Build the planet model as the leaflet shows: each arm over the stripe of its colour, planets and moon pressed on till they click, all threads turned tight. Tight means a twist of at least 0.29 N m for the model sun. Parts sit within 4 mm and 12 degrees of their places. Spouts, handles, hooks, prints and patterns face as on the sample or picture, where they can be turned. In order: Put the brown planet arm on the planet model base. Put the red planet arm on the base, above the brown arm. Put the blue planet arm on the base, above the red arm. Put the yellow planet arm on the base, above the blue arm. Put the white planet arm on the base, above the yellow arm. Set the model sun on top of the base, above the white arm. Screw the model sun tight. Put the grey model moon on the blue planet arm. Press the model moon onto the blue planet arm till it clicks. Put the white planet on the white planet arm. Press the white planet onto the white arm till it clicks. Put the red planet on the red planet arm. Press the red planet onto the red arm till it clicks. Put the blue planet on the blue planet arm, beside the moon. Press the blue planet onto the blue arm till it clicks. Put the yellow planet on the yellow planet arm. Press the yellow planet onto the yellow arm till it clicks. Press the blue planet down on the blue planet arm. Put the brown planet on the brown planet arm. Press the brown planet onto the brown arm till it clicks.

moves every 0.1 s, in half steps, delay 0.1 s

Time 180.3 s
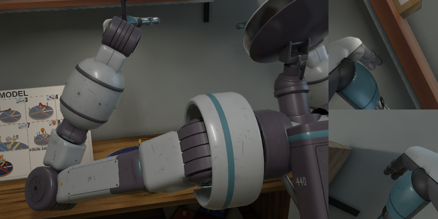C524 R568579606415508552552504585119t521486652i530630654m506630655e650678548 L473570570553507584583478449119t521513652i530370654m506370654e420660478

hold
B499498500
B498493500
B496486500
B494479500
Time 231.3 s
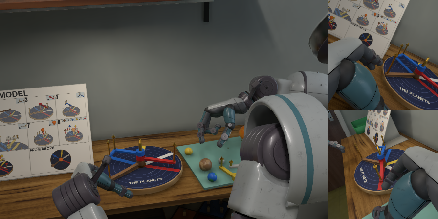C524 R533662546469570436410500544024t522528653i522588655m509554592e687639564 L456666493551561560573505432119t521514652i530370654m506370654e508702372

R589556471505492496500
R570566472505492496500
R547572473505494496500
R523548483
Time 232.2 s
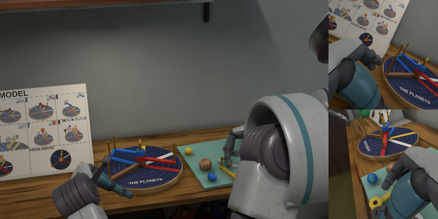C524 R555679537476575438408502538024t522528653i522588655m509554592e706645555 L456666493551561560573505432119t521514652i530370654m506370654e508702372

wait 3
R497514489
R494528478
R493532476e494512499
R494524483
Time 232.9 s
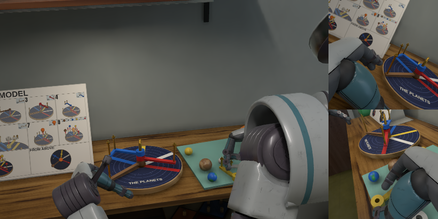C524 R554681536476575438407502538024t522528653i522588655m509554592e706647554 L456666493551561560573505432119t521514652i530370654m506370654e508702372

R495514488
hold
R500500500
hold
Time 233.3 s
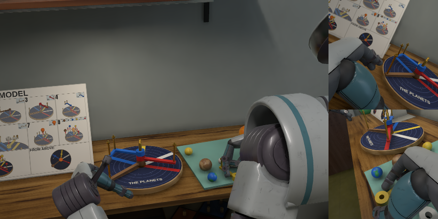C524 R553686533476575438408502538024t522528653i522588655m509554592e705648554 L456666493551561560573505432119t521514652i530370654m506370654e508702372

Rt500502500i500497500
Rt500505500i501494500
hold
Rt500504500i501494500
Rt499504500i500494500
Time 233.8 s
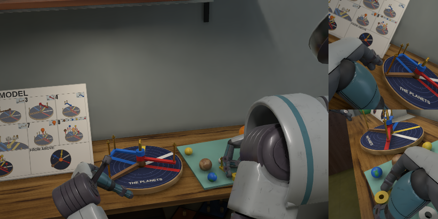C524 R553686533476575438408502538017t522531653i523583655m509554592e705648554 L456666493551561560573505432119t521514652i530370654m506370654e508702372

Ri500494500
Rt500500499i500498500
Rt501509498i501491497m500500498
Rt502518495i503483494m500499496
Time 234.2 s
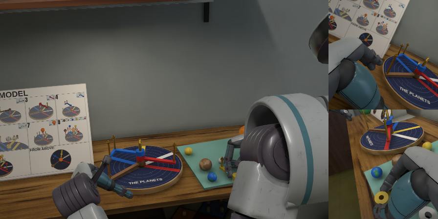C524 R553686533476575438408502538014t521533653i523579656m509554592e705648554 L456666493551561560573505432119t521514652i530370654m506370654e508702372

Rt503524493i504478492
R500496500m500500496
R502480501m500500496
R500462504m500500496
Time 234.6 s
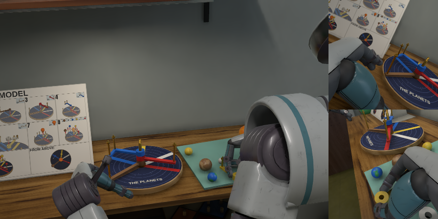C524 R553685533476575438408502538011t521535653i524577654m509554588e705648554 L456666493551561560573505432119t521514652i530370654m506370654e508702372

R490446506500502500500m500500496
R476438507500504500500e479468521
R457432513500508500500m500500496e464464528
R438428516500512500500e448464533
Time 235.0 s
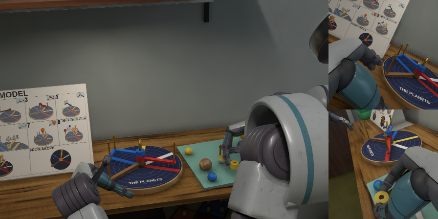C524 R550673534474575439408502540011t522535653i524577654m509554583e703643557 L456666493551561560573505432119t521514652i530370654m506370654e508702372

R427432517500514500500e435466535
R422438517500514500500m500501498e429468534
R418448516500514500500e424472531
R412454518500514500500e421474527
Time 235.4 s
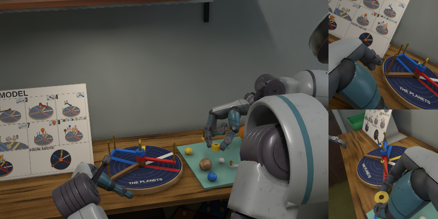C524 R534659538469575441413502549011t522535653i524577654m509555579e690635564 L456666493551561560573505432119t521514652i530370654m506370654e508702372

R409460521501514503500e415478522
R404468520501514503500e412482518
R403478519502516501500e410486514
R403484519502516501500e407488511
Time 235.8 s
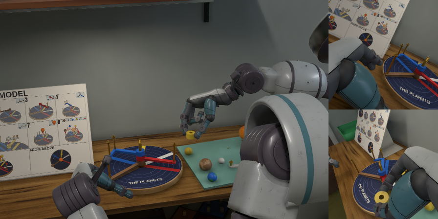C524 R514651543463574444418502557011t522535653i524577654m509555579e671630569 L456666493551561560573505432119t521514652i530370654m506370654e508702372

R403490519502514501500e406492505
R402498521500514500500e409496500
R402504521502516501500e409498495
R404512520502516501500e411504492
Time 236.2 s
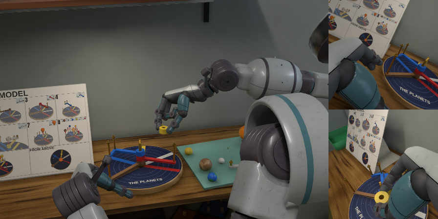C524 R492649547458574448424503565011t522535653i524577654m509555579e651628571 L456666493551561560573505432119t521514652i530370654m506370654e508702372

R417524518502514501500e423510490
R434530516502510501500e442514489
R463522509e468512492
R489510503501504503500e490508497
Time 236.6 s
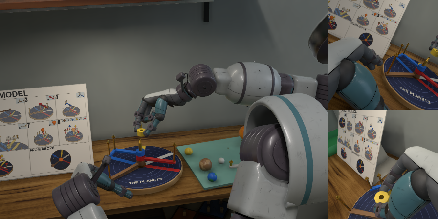C524 R477653550455575452429502570011t522535653i524577654m509555579e635629569 L456666493551561560573505432119t521514652i530370654m506370654e508702372

hold
hold
R500514500505502496500
R497528501507502492500
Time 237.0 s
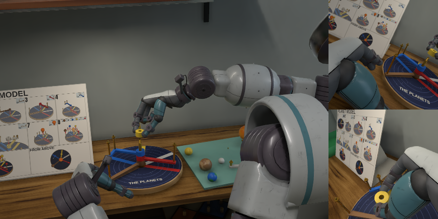C524 R475654551453574453430501572011t522535653i524577654m509555579e634630568 L456666493551561560573505432119t521514652i530370654m506370654e508702372

R498540499
R500546500
R502550501
R500546500e500520496
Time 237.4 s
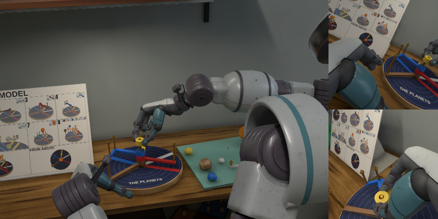C524 R475663551455577455431502572011t522535653i524577654m509555579e633633567 L456666493551561560573505432119t521514652i530370654m506370654e508702372

R500530500
R500510500
R501500498501500498500
hold
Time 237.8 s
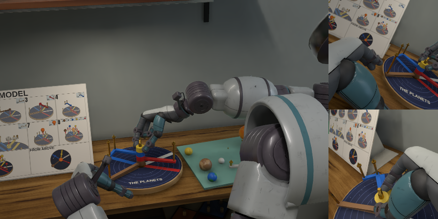C524 R475669551455577455431502572011t522535653i524578655m509555579e633636567 L456666493551561560573505432119t521514652i530370654m506370654e508702372

R500500500
Rt503517496i502484495m500501500
Rt501506499i501494499m500501500
R500502500t499500500i500501500m500499500
